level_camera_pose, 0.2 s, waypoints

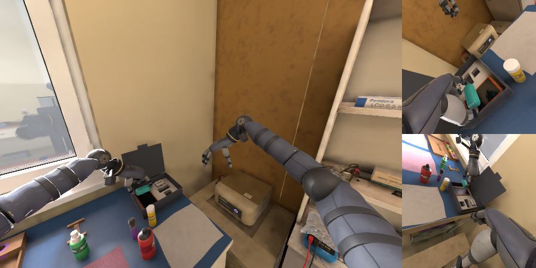R 76 336 540, 0 100 0, -99 0 11, 96, tips 15 -12 123, 21 106 124, 4 106 125, -13 107 122, -28 104 102. L -283 433 488, -9 99 11, -80 -1 -60, 27, tips 18 -30 124, 21 -103 124, 6 -41 64, -10 -38 58, -21 -38 54. Base. Camera 1307, 0 33 95, 100 0 0
R519584385500600500401500511096t500500500i500500500m500500500r500500500l500500500 L429608372491599511420499440027t500500500i500500500m500500500r500500500l500500500 B500500500

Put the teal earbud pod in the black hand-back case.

L438609383490599511426500433024t500499499i500502500
